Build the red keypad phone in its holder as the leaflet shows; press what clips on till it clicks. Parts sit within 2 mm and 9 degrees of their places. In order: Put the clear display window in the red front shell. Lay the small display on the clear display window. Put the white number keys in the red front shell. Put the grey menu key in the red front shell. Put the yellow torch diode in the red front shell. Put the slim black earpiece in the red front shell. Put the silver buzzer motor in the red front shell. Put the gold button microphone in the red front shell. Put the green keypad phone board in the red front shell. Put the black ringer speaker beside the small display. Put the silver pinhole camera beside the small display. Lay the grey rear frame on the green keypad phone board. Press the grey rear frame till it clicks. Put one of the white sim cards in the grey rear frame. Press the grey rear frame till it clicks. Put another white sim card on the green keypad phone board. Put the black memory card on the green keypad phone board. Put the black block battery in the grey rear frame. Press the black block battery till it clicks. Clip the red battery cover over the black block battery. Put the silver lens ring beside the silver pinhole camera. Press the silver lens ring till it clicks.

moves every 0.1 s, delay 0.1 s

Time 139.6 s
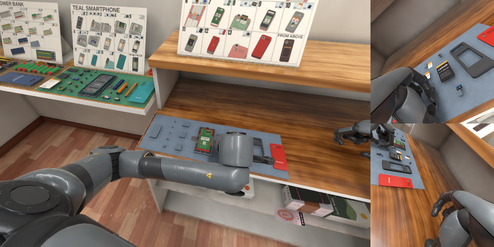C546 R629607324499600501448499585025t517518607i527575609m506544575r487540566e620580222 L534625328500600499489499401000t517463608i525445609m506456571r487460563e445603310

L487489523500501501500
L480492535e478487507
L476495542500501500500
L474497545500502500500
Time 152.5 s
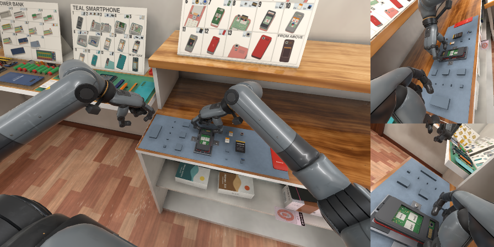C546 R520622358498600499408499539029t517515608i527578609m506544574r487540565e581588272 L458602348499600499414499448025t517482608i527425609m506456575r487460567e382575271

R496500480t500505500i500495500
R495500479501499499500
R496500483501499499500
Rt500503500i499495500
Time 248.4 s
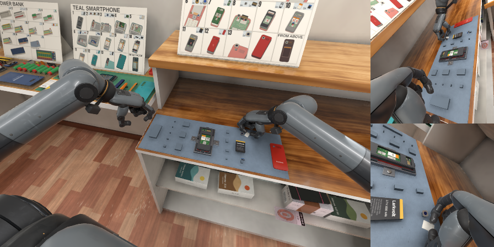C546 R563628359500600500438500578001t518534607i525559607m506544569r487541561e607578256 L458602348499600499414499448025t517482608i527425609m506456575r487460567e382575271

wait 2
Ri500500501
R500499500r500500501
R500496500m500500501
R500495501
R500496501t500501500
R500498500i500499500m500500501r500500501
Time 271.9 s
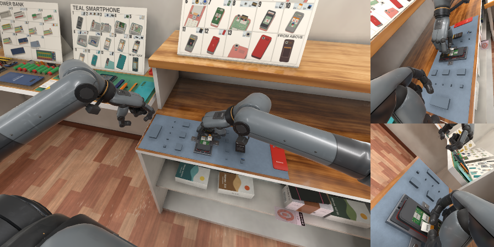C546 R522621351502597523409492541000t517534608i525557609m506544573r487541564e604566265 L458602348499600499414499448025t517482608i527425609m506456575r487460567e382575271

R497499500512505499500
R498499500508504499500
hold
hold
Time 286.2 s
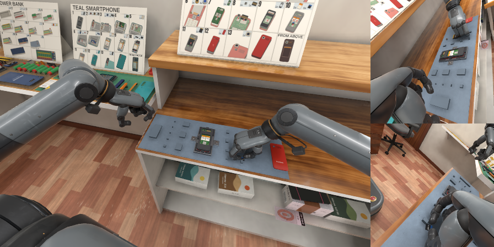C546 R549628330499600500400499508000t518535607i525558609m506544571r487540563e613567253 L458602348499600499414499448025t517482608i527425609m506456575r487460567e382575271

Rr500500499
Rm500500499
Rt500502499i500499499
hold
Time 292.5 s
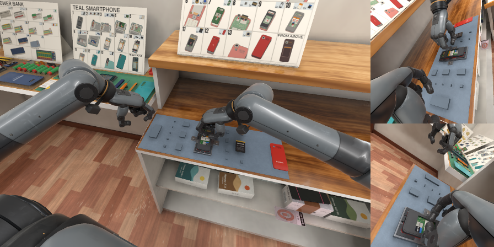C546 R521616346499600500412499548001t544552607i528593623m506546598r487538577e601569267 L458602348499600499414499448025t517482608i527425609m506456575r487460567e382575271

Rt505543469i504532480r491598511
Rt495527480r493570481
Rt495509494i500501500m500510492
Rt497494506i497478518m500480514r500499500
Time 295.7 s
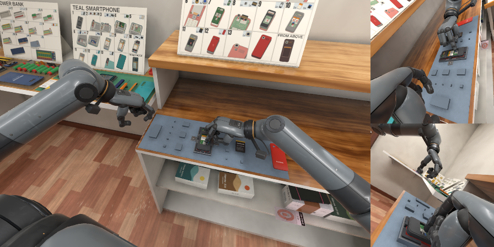C546 R520619344444582515426443535000t524544580i524548624m506544575r487540567e602593250 L458602348499600499414499448025t517482608i527425609m506456575r487460567e382575271

R500502500
hold
R500501500
hold
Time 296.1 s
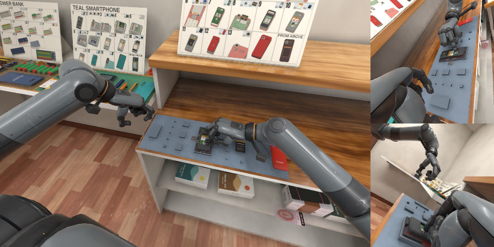C546 R520620344442580515427441534000t524544580i524548624m506544575r487540567e602595250 L458602348499600499414499448025t517482608i527425609m506456575r487460567e382575271

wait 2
R501500499
R501501498
hold
R500501500
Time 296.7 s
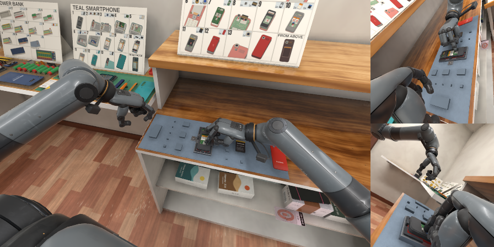C546 R520620344442580515427441534000t524544580i524548624m506544575r487540567e602595249 L458602348499600499414499448025t517482608i527425609m506456575r487460567e382575271

hold
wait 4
R500501500
hold
R500501500
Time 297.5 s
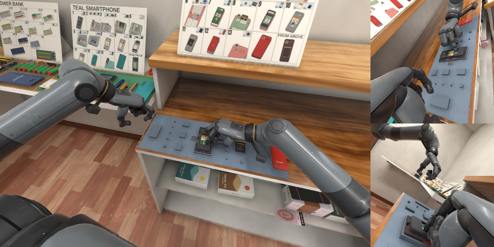C546 R520620344443580515427441534000t524544580i524548624m506544575r487540567e601595250 L458602348499600499414499448025t517482608i527425609m506456575r487460567e382575271

R499501500
R498501500
R497501501
R496501501i500498499
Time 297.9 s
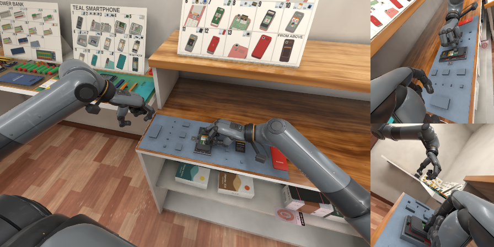C546 R519621344442580515427441534000t524544580i524548624m506544575r487540567e601595250 L458602348499600499414499448025t517482608i527425609m506456575r487460567e382575271

R496501501
R497501501
R498501501i500498499
R498500501i500499500
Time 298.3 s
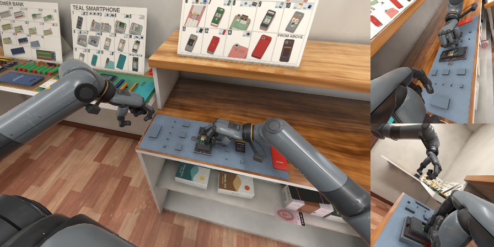C546 R518621345443580515427441534000t524544580i523546623m506544575r487540567e601595251 L458602348499600499414499448025t517482608i527425609m506456575r487460567e382575271

hold
R499501500i500499500
Ri500499500
Ri500499500
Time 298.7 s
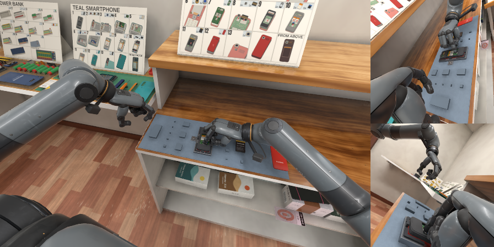C546 R518621345443580515427441534000t524544580i523547624m506544575r487540567e600595251 L458602348499600499414499448025t517482608i527425609m506456575r487460567e382575271

hold
hold
hold
hold
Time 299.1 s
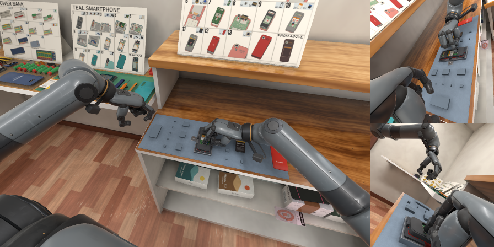C546 R518621345443580515427441534000t524544580i523547624m506544575r487540567e600595251 L458602348499600499414499448025t517482608i527425609m506456575r487460567e382575271

R500499500
R501497500
R503497499
R504498499
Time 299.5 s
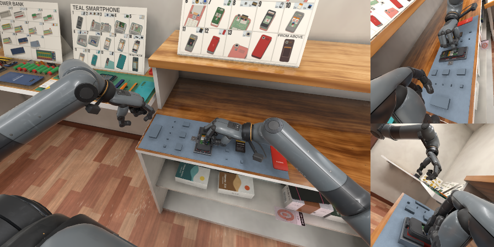C546 R518620345443580515427441534000t524544580i523547624m506544575r487540567e601595250 L458602348499600499414499448025t517482608i527425609m506456575r487460567e382575271

R505499499
R505500499
hold
hold
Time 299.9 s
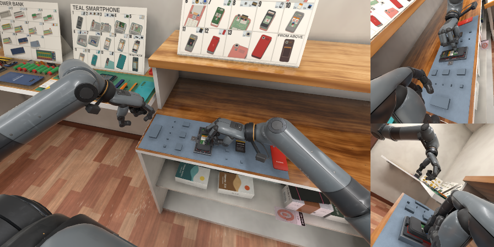C546 R520620344442580515427441534000t524544580i523547624m506544575r487540567e601595250 L458602348499600499414499448025t517482608i527425609m506456575r487460567e382575271

hold
hold
hold
R500501500
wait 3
R500501500
hold
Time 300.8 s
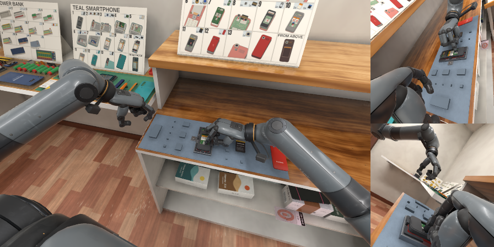C546 R520620345443580515427441534000t524544580i523547624m506544575r487540567e601595250 L458602348499600499414499448025t517482608i527425609m506456575r487460567e382575271

hold
R500501500
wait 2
R499501500
R498501500
R497501500
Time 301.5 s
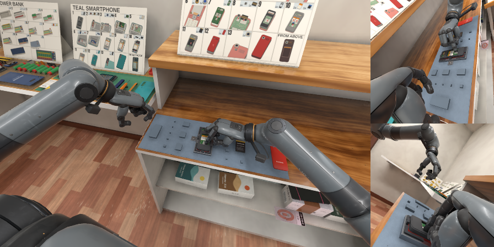C546 R520621345442580515427441534000t524544580i523547624m506544575r487540567e601595250 L458602348499600499414499448025t517482608i527425609m506456575r487460567e382575271

R496501501
R495501501
R495501501
R496501501
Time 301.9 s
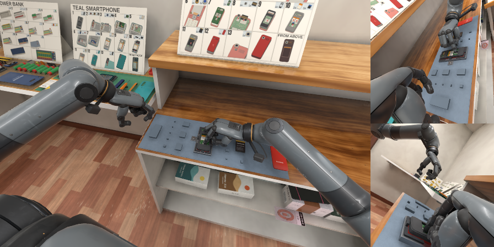C546 R518621345443580515427441534000t524544580i523546623m506544575r487540567e600595251 L458602348499600499414499448025t517482608i527425609m506456575r487460567e382575271

R497500501
hold
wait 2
R500499500
R501498500
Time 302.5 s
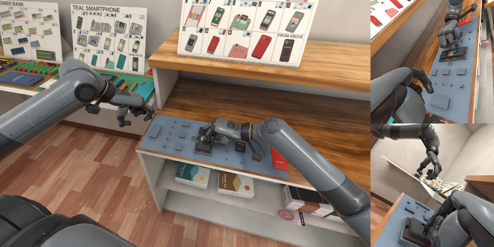C546 R517621345443580515427441534000t524544580i523546623m506544575r487540567e600595251 L458602348499600499414499448025t517482608i527425609m506456575r487460567e382575271

R504498499
R506499498
R505501498
hold
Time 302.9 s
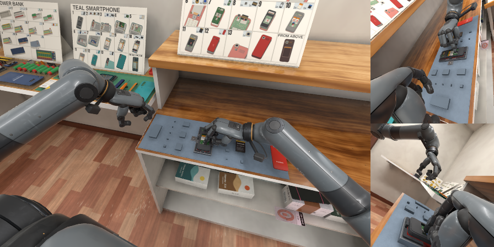C546 R519620345443580515427441534000t524544580i523546624m506544575r487540567e601595250 L458602348499600499414499448025t517482608i527425609m506456575r487460567e382575271

R500501500
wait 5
R500501500
hold
hold
hold
R499501501
R498501501
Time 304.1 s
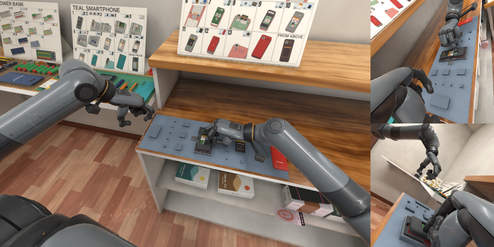C546 R519621345442580515427441534000t524544580i523547624m506544575r487540567e601595250 L458602348499600499414499448025t517482608i527425609m506456575r487460567e382575271

R497501501
R496500501
R496501501
R496501501
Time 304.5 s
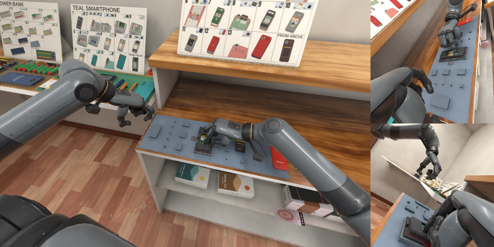C546 R518621345442580515427441534000t524544580i523546623m506544575r487540567e600595251 L458602348499600499414499448025t517482608i527425609m506456575r487460567e382575271

R497500501
R498501500
hold
hold
hold
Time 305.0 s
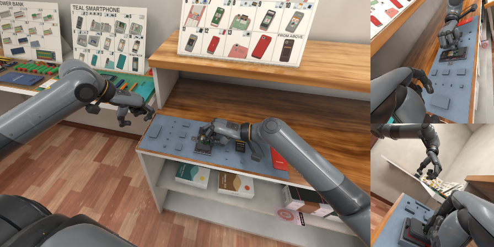C546 R517621345442580515427441534000t524544580i523546623m506544575r487540567e600596251 L458602348499600499414499448025t517482608i527425609m506456575r487460567e382575271

hold
R499500500
hold
R498501501
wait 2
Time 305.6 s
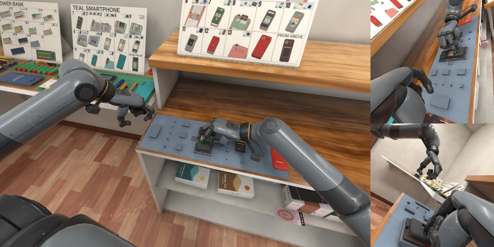C546 R516621345443580515427441534000t524544580i523546623m506544575r487540567e599596251 L458602348499600499414499448025t517482608i527425609m506456575r487460567e382575271

hold
hold
R500499500
R500497500
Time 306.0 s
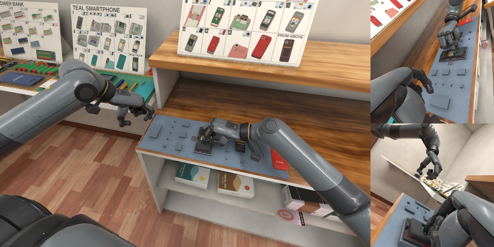C546 R517621345443580515427441534000t524544580i523546623m506544575r487540567e599596251 L458602348499600499414499448025t517482608i527425609m506456575r487460567e382575271

R500494500
R500491500499501499500
R500491501497503495500
R500493501495506490500
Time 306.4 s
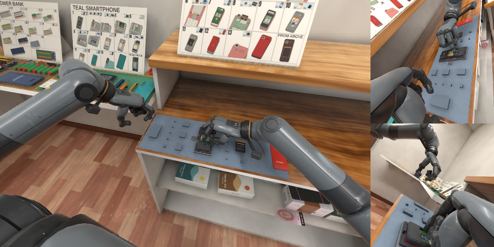C546 R517618346445583515426444537000t524544580i523546623m506544575r487540567e601593252 L458602348499600499414499448025t517482608i527425609m506456575r487460567e382575271

R500494501495507487500
R500494500495507487500
R500494500494508488500
R500494501494508488500
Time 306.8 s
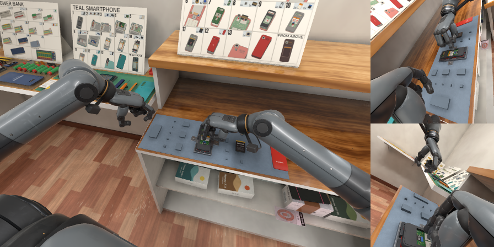C546 R517616346463592512422463550000t524544580i523546624m506544575r487540567e605583256 L458602348499600499414499448025t517482608i527425609m506456575r487460567e382575271

R500495501494508487500e501478513
R500495501494508487500
R500495501494508487500
R500495501494507487500
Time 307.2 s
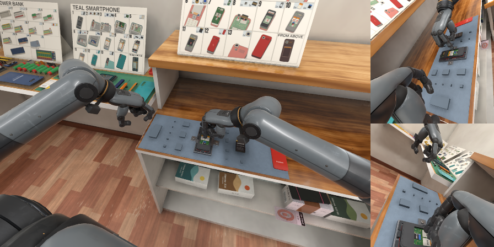C546 R518614346483598506423483561000t524544580i523546624m506544575r487540567e605575261 L458602348499600499414499448025t517482608i527425609m506456575r487460567e382575271

R500495502495507487500
R500495502495507488500
R500497501497505493500
R500499500499502497500
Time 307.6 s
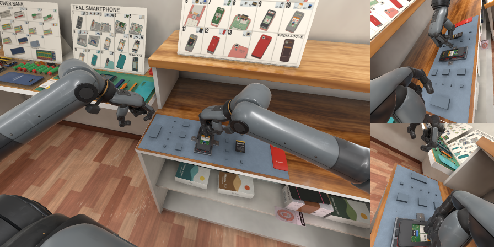C546 R519612346499600500428499569000t524544580i523546624m506544575r487540567e601569267 L458602348499600499414499448025t517482608i527425609m506456575r487460567e382575271

hold
hold
hold
R499502499499492498500
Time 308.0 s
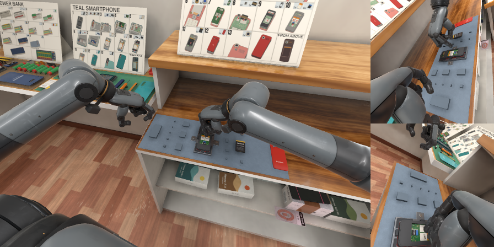C546 R519612346500600500428500569000t524544580i523546624m506544575r487540567e601569267 L458602348499600499414499448025t517482608i527425609m506456575r487460567e382575271

R499504498497485496500
R499505498497483495500
R499505498497483495500
R500505498497482495500
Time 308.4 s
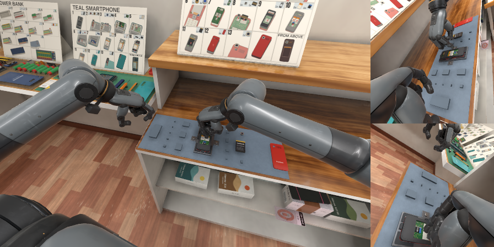C546 R519615345507600497414508550000t524544580i523546624m506544575r487540567e598567270 L458602348499600499414499448025t517482608i527425609m506456575r487460567e382575271

R500504498497482495500
R500504498497483495500
R499505498497484496500
R499506499498490497500
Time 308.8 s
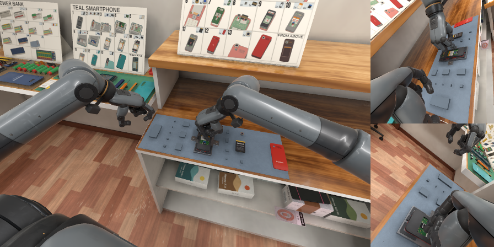C546 R519617344515599496405516526000t524544580i523546624m506544575r487540567e593566275 L458602348499600499414499448025t517482608i527425609m506456575r487460567e382575271

R500508500
R500507499
R500505499
R500502500
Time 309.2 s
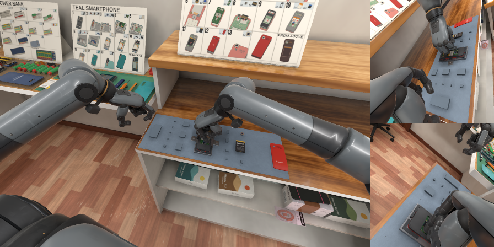C546 R519619344516599496404517523000t524544580i523546624m506544575r487540567e592567275 L458602348499600499414499448025t517482608i527425609m506456575r487460567e382575271

hold
hold
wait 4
R500501500
hold
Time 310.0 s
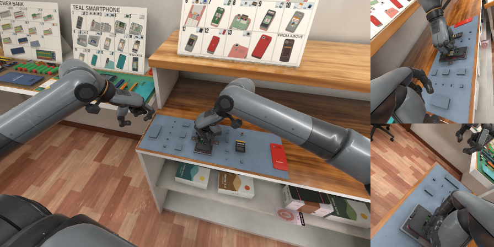C546 R519620344516599496404517523000t524544580i523546624m506544575r487540567e592567275 L458602348499600499414499448025t517482608i527425609m506456575r487460567e382575271

hold
hold
R499501500
R498501500
R498501501
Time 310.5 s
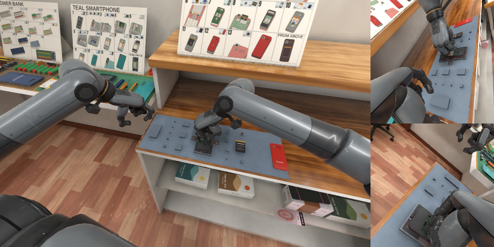C546 R518620344516599496404517523000t524544580i523546623m506544575r487540567e591567275 L458602348499600499414499448025t517482608i527425609m506456575r487460567e382575271

hold
hold
R500500500501500500500
hold
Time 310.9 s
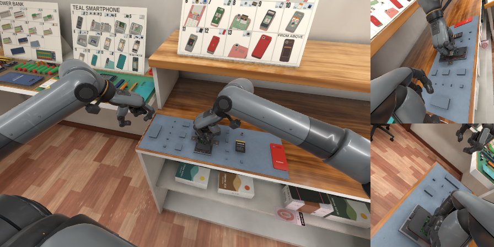C546 R518620345517599496404517523000t524544580i523546623m506544575r487540567e591567275 L458602348499600499414499448025t517482608i527425609m506456575r487460567e382575271

Ri500501500
hold
Ri500502501
Ri500504502
